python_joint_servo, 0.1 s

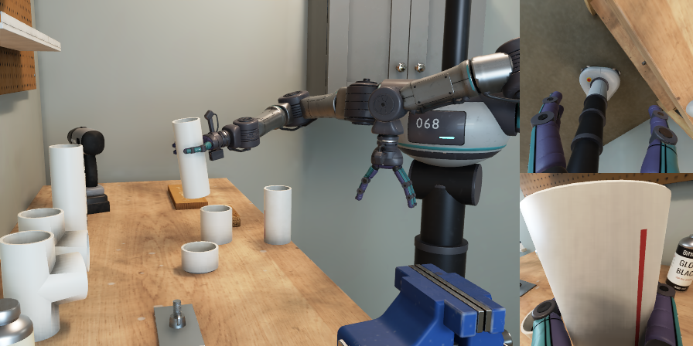R joints 99 119 68 119 -12 25 5, 301 -493 203, 90 -40 -16, -40 -92 1, 35, tips 0 -24 94, 8 22 96, -8 22 96. L joints 110 2 73 98 109 72 0, 272 -47 142, 0 0 -100, 0 -100 0, 83, tips 0 50 96, 8 -49 97, -8 -49 97. Torso joints 398. Camera 1221 254 362, -85 -50 -18, -51 86 0
right.servo_j([1.724, 2.074, 1.183, 2.075, -0.212, 0.441, 0.086])
right.gripper.move(0.035)
right.move_thumb(0.000, -0.024, 0.094)
right.move_index(0.008, 0.022, 0.096)
right.move_middle(-0.008, 0.022, 0.096)
left.servo_j([1.923, 0.028, 1.270, 1.710, 1.898, 1.252, 0.003])
left.gripper.move(0.083)
left.move_thumb(0.000, 0.050, 0.096)
left.move_index(0.008, -0.049, 0.097)
left.move_middle(-0.008, -0.049, 0.097)
torso.move(0.398)

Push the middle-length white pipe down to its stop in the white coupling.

right.servo_j([1.611, 2.097, 1.265, 2.194, -0.134, 0.382, 0.033])
right.gripper.move(0.020)
right.move_thumb(0.000, 0.011, 0.076)
right.move_index(0.008, -0.012, 0.080)
right.move_middle(-0.008, -0.012, 0.080)
